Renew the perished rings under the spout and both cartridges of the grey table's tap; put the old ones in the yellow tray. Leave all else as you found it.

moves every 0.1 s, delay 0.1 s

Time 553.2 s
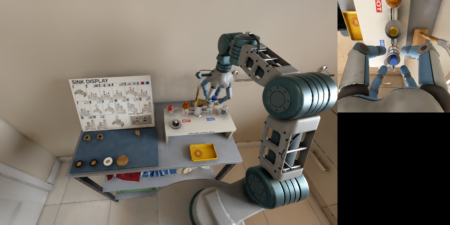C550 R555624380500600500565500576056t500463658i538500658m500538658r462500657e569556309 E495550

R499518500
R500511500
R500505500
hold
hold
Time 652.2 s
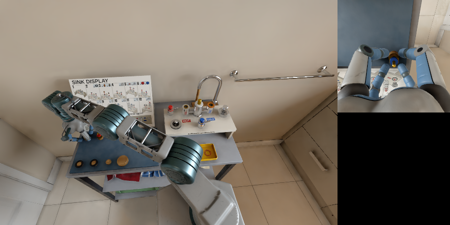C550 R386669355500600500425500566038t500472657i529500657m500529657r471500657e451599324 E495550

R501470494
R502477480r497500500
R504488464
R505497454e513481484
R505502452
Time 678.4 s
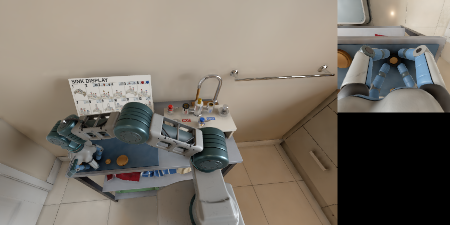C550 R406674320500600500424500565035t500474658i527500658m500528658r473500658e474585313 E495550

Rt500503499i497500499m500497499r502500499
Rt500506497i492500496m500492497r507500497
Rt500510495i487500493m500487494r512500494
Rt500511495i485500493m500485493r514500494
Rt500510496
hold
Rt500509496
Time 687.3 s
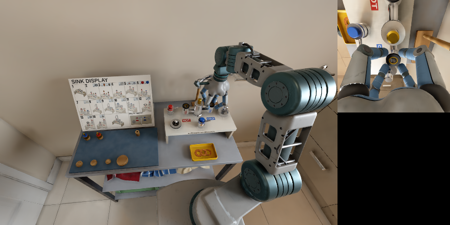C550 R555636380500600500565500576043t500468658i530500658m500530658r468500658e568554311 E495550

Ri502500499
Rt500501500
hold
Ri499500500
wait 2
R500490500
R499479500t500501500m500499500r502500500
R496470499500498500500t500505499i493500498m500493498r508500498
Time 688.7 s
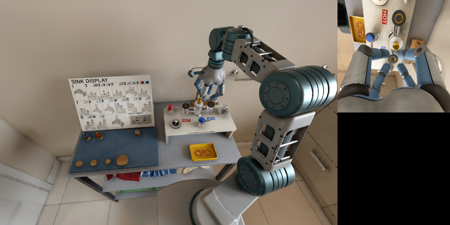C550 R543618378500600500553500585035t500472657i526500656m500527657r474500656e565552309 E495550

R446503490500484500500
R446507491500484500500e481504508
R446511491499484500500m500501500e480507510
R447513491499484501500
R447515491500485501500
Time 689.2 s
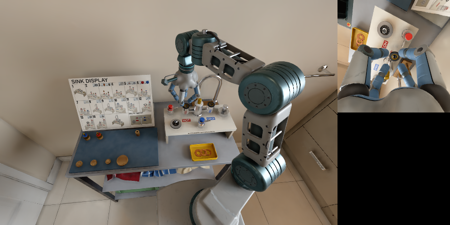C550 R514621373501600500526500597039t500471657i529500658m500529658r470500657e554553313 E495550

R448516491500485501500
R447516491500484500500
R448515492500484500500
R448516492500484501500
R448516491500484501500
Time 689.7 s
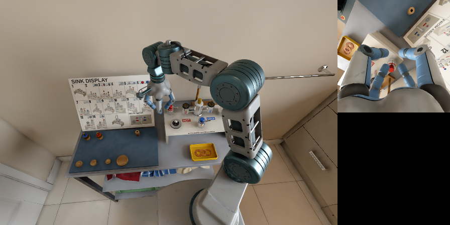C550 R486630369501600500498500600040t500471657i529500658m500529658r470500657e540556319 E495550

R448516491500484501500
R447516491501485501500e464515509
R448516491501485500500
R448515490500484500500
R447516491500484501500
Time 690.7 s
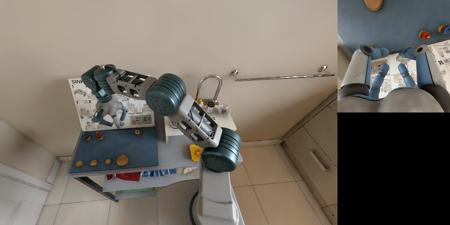C550 R433646361500600500445500584040t500471657i529500658m500529658r470500657e497573329 E495550

R453514492500486500500
R457513493501487500500
R463512493501490501500
R471510495500493501500
R481510497500496501500
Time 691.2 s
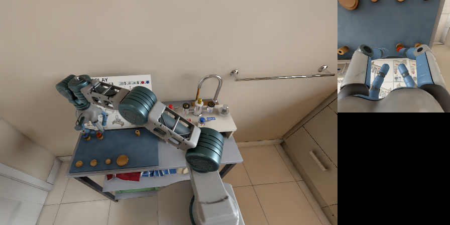C550 R408653357501600500426501567040t500471657i529500658m500529658r470500657e475584329 E495550

R489511499
R496507499
hold
hold
hold
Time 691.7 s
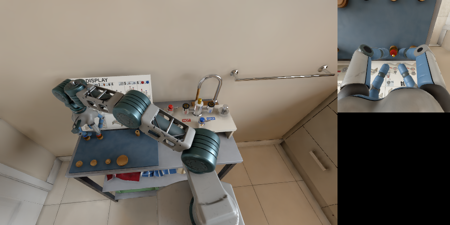C550 R403657356500600500424500566040t500471657i529500658m500529658r470500657e470588329 E495550

R500509501
R500518501
R501523501
R501523501
R501521501e500511502
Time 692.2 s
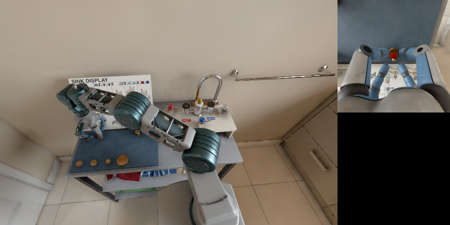C550 R403664356500600500425500566040t500471657i529500658m500529658r470500657e470590329 E495550

R500516500e501510501
R500508500
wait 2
Rt500505500i495500500m500495500r505500500
hold
Rt500505500i495500500m500495500
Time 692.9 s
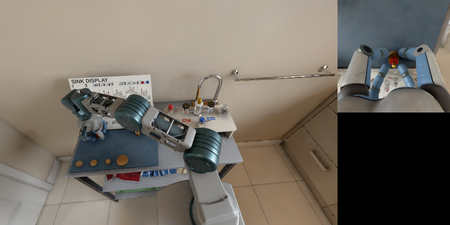C550 R403670357500600500425500566038t500472657i529500658m500529658r471500657e470593330 E495550

Rt500505500i495500500m500494500r505500500
Rt500505500i495500500m500495500r505500500
Rt500505500i495500500m500494500r505500500
Rt500505500i495500500m500494500r505500500
Rt500499500i499500500m500499500r505500500
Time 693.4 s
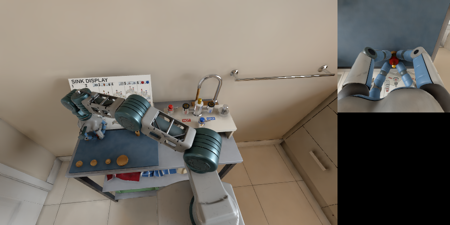C550 R403670356500600500424500566023t500479658i521500658m500521658r479500658e470593330 E495550

Rt500506497i491500496m500491496r508500497
Rt500515492i478500487m500477487r521500488
Rt500522487i468500479m500468479r530500480
Rt500517491i474500485m500473484r524500485
hold
hold
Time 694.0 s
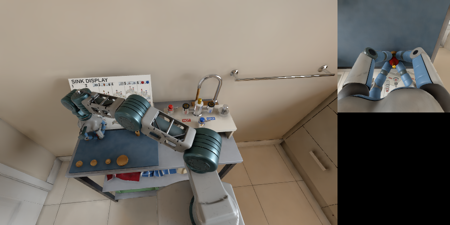C550 R403670356500600500424500566019t500481657i519500657m500519657r481500657e470593330 E495550

R500489500
R502479501
R510471502500497500500
R521470504500493500500t500517491i473500484m500472483r526500484
R534473506500488500500t500519489i470500481m500469480r529500481
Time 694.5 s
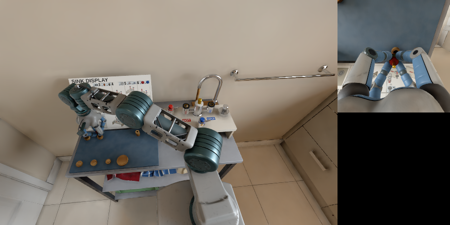C550 R406661357500600500423500563019t500481657i519500657m500519657r481500657e472589329 E495550

R544478508500483500500t500522487i467500478m500466477r532500478
R548480510500481500500t500523487i466500477m500465476r533500477
R549480510500480499500
R550481509500480499500t500522487e543483499
R550481509499480499500e543483499
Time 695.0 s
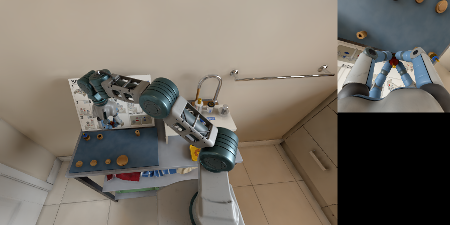C550 R427651361499600501408499539018t500482656i519500657m500519657r482500657e492577329 E495550

R550480509499480499500e540481498
R549480509499480499500e541482496
R549481509500480499500
R550480510500480500500
R549481510500480500500
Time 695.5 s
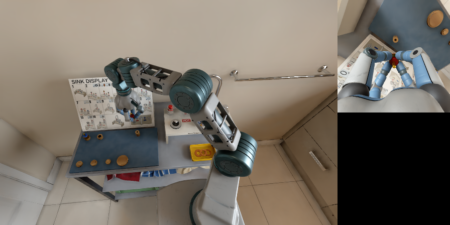C550 R456640366499600501400499500018t500482656i519500657m500519657r482500657e514568327 E495550

R549481510499481499500
R549480509499481499500
R549481509500480499500
R550482509500480499500
R550483510500480499500
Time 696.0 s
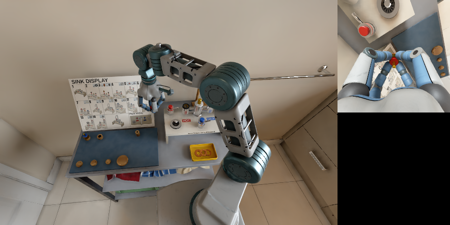C550 R482630370499600500407499464018t500482656i519500657m500519657r482500657e534559322 E495550

R551485511500480500500
R551487509500481500500
R549488509500482499500e525498490
R546490509500482499500
R539492508500485499500m501465475
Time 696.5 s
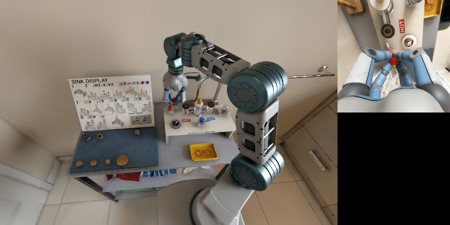C550 R506623375499600500423500436018t500482656i519500657m500519657r482500657e549555317 E495550

R533494506500489500500
R522500504
R514505503
R506505502500500499500
R502502500
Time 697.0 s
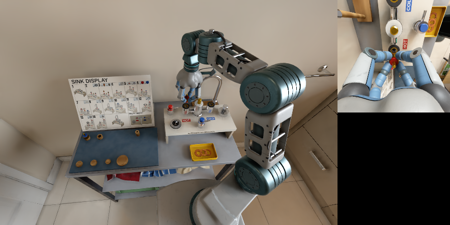C550 R521622377499600500435500424018t500482656i519500657m500519657r482500657e556555314 E495550

hold
hold
R500504500
R499509500
R500511501
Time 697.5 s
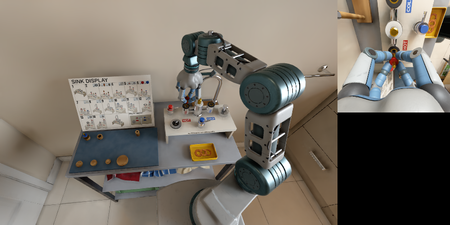C550 R522624377500600500435500424018t500482656i519500657m500519657r482500657e556555314 E495550

R500511501
R500511500
R500510500
R500508500
R500507500
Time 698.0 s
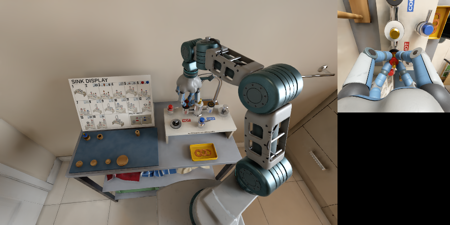C550 R522629378500600500434500424018t500482656i519500657m500519657r482500657e556555315 E495550

R500506500
R500507501500504500500
R500503501500522500500
R500502501500542500500
R500502501500553500500
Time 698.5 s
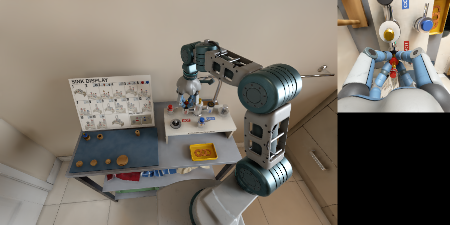C550 R522632378500600500420500440018t500482656i519500657m500519657r482500657e556555315 E495550

R500502501500556500500
R500502501500556500500t500521488m501465475e500503501
R500502501500556500500
R500502501500556500500m501465475
R500502501500555500500m501465475
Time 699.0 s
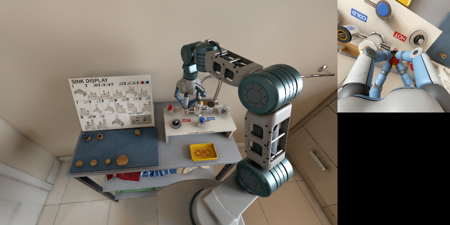C550 R522632378500600500406500535018t500481656i519500657m500519657r482500657e556556315 E495550

R500502501500555500500m501465475
R500502501500556500500m501465476
R500502501500556500500m501465475
R500502500500555500500m501465476e500502500
R500502500500555500500m501465475
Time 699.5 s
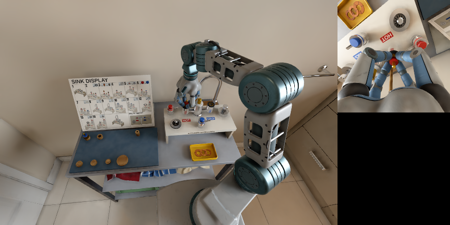C550 R522632377500600500479500598018t500481656i519500657m500518657r482500657e556555315 E495550

R500502500500556500500m501465475
R500502501500556500500m501465475
R500502501500555500500m502465475
R500502501500555500500m502465475
R500502501500556500500m502465475e500503501
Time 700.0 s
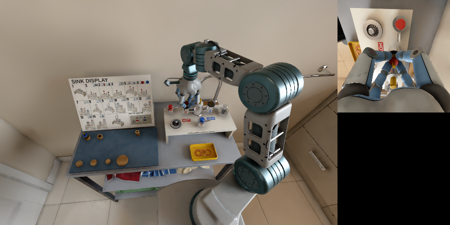C550 R522632377501600500571499570018t500481656i519500657m500519657r482500657e556554315 E495550

R500502501500556500500m502465475
R500502501500556501500m502465475
R500502501500556500500m502465475
R500502501500555500500m502465475
R500502501500555500500m502465475
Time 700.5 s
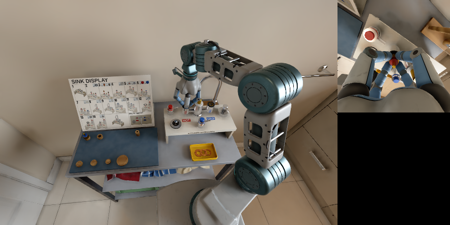C550 R522632377501600500597500477018t500481656i519500657m500519657r482500657e556555315 E495550

R500502501500552500500m502465475
R500502501500534500500m502465475
Rm502465475r533499477
Rm502465475
Ri466499477m502465475r533499477
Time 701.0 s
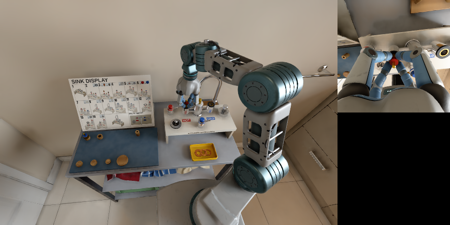C550 R522632377500600500568500427018t500481656i519500657m500519657r482500657e556554315 E495550

Rt500516492i473499484m501472483r526500484
R500502501500499500500t500506497i490500495m501490495r509500495
R500502501500497500500t500499500i501500500m500501500r499500500
R500502501500497500500t500497500i503500500m500503500r497500500
R500502501500496500500t500496500i505500500m500504500r496500500
R500502500500495500500
R500500500500491500500
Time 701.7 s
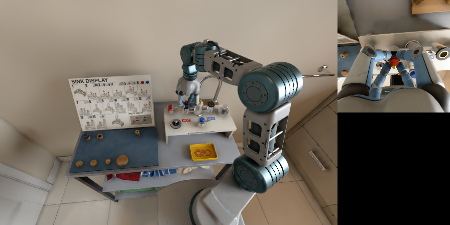C550 R522632377500600500571500430025t500478657i522500657m500522658r478500657e555554315 E495550

R500499500500474500500t500499500i501500500m500502500
R500500500500457500500t500498500i501500500r498500500e501502499
R500500500500449500500m500502500
R500499500500448500500t500498501
R500500500500447500500
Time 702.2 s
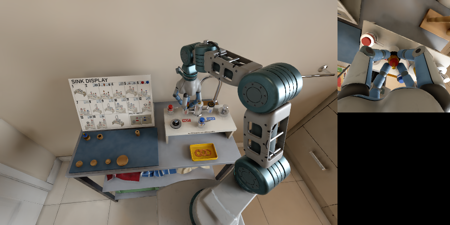C550 R522632377500600500595500468030t500476657i525500657m500525658r476500657e556555315 E495550

R500500500500447500500
R500499500500447500500
R500499500500447500500r499500501e500502501
R500500500500447500500
R500500500500447500500
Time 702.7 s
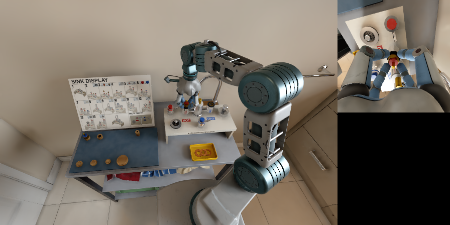C550 R522632377500600500574500568033t500474658i525500657m500526658r475500657e556555315 E495550

R500500500500448500500
R500500500500448499500
R500500500500447499500
R500500500500447500500e500503502
R500500500499447500500
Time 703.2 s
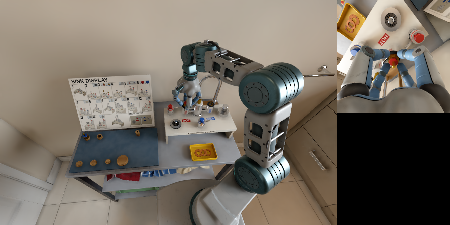C550 R522632377500600501486499599033t500474658i525500657m500526658r474500658e556554315 E495550

R501499500500448500500
R500499500500447500500
R500500500500447500500
R500500500500447500500
R500500500500448500500
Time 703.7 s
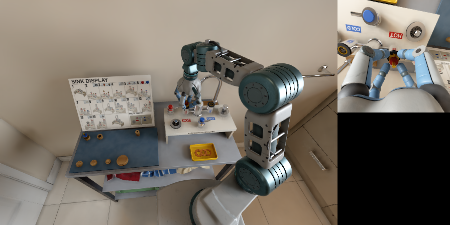C550 R522632377499600500410499545033t500474658i525500657m500526658r474500658e556555315 E495550

R500500500500448499500
R500500500500447500500e501503499
R499500500500447500500
R500499500501447500500
R499499500501447500500
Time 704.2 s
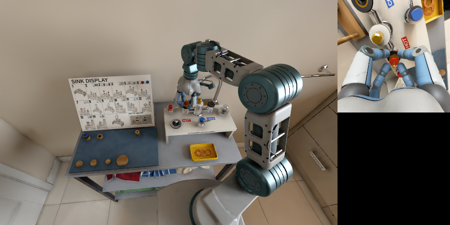C550 R522632377500600499412499452033t500474658i525500657m500526658r474500658e556556315 E495550

R500500500500450500500t500505500i496500500m500495500r506500500
R501500500500466500500
R500500500500483500500t500506500i496500501m500495500r506500500
R500499500500493500500t500506500i496500501m500495500r506500500
R500500500500496500500t500506500i498500500m500494500r501500499
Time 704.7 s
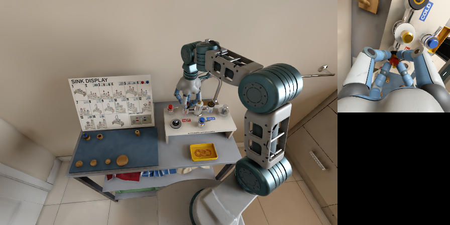C550 R522631377500600500464500407025t500478658i523500657m500522658r478500658e556555315 E495550

R500500500500497500500t500505498i493500497m500493497r508500496
R500500500500497500500t500513492i479500488m500479488r522500488
Rt500521486i468500479m500467478r534500479
R500500500500503500500t500523485i465500476m500464475r536500476
R500499500500522500500i466500477
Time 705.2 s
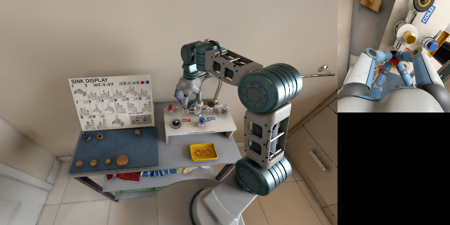C550 R522631377500600499471499404019t500482657i520500657m500520658r481500657e556555315 E495550

R500499500500543500500e502502498
R500499500500553500500
R500499500500555500500
R500499500500555499500
R500499500500555499500
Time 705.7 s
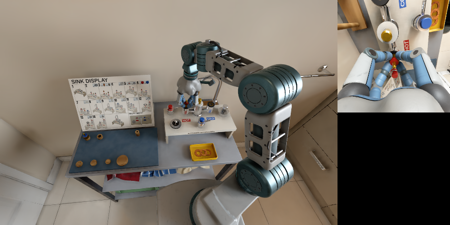C550 R522632377499600500415499447018t500482657i519500657m500519657r482500657e556556315 E495550

R499499500500555500500
R499499500500555500500
R499499500500555500500e500502500
R499499500500555500500
R499499501500555500500
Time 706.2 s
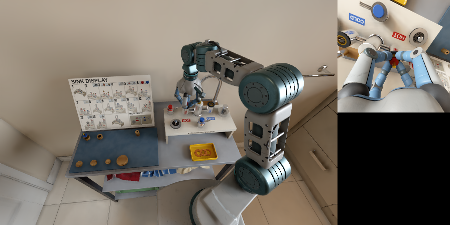C550 R522632377500600500410500543018t500482657i519500657m500519657r482500657e556555314 E495550

R499499501500555500500
R499499501500555500500
R499499501500555500500
R499499501500555500500
R499499501500555500500e500503501
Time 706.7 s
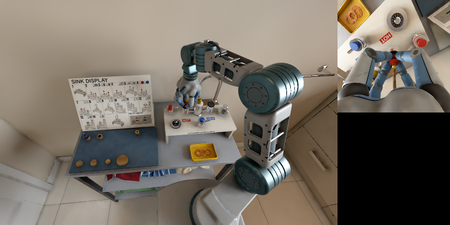C550 R522632377500600500488500599018t500482657i519500657m500519657r481500657e556555315 E495550

R500499502500555501500
R500499502501555501500
R500499502500556500500
R500499502500556500500
R500499502500555500500
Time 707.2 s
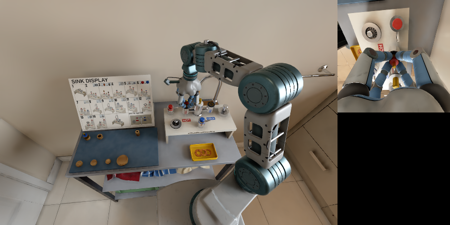C550 R522632377501600500578500563018t500482657i519500657m500519657r481500657e556555315 E495550

R500499501501555500500
R500499501501555500500e501502499
R501499501501555500500
R501499501500555501500
R501499501500552501500
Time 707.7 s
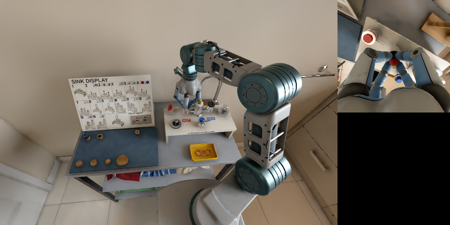C550 R522632377501600500595499468018t500482656i519500657m500519657r481500657e555555315 E495550

R501499501500533500500
R501499501500513500500
hold
hold
R501499501501498500500t500517491i474500485m500472483r527500484
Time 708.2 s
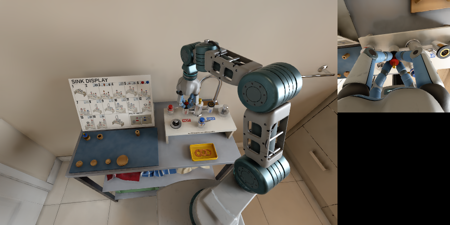C550 R522632377500600499567500426018t500482656i519500657m500519657r481500657e556555315 E495550

R501499501501496500500t500506497i491500495m500490495r510500495
R501499501500496500500t500499500i501500500m500501500r499500500
R501499501500496500500t500497500i503500500m500503500r497500500
R501499500500495500500t500495500i505500500m500505500r495500500
R501500500500490500500
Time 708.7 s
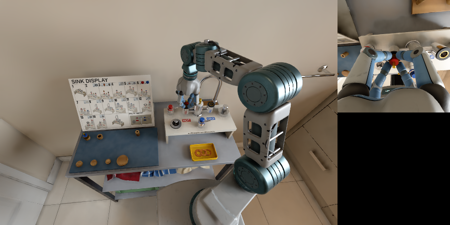C550 R522632377500600500571500429023t500480657i521500657m500522658r479500658e556555315 E495550

R500501500500474500500i502500500
R500501500500457500500t500498500i501500500r498500500
R500500500500448500500i501500500
R500499500500447500500
R500500500500447500500t500499501
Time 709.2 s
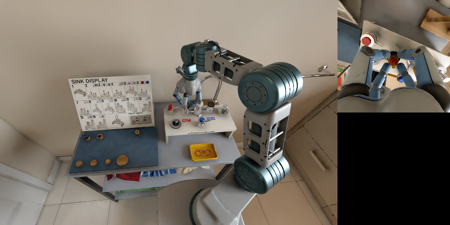C550 R522632377500600500597500478031t500475657i525500657m500525658r475500658e556555315 E495550

R500500500500447500500e501503499
R500500500500447500500
R500500499500448500500
R500500500500448500500
R500500500500447500500
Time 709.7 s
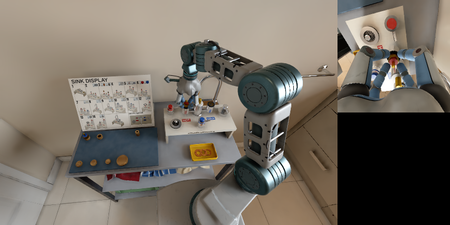C550 R522632377500600500574500568032t500474658i525500657m500526658r474500658e556555315 E495550

R501500500500447500500
R500500500500447500500
R500500500500447500500
R500500500500447500500
R500499500500448500500e501503500
